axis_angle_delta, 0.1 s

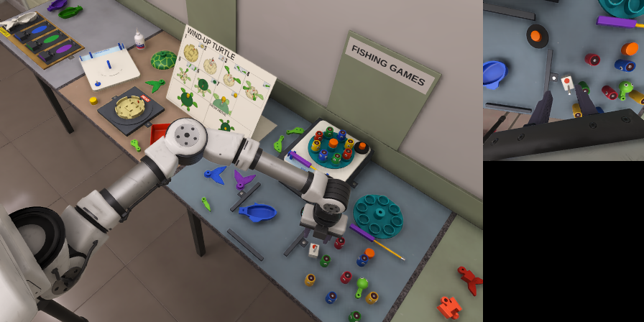R 789 -264 90, 0 1 -100, 47 -88 -1, 44. Base. Camera 334 -428 1036, 41 42 -81, 73 -68 1

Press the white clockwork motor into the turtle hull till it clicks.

position: -0.6 -1.1 -0.9; rotation: -0.13 -0.12 0.98 3.2
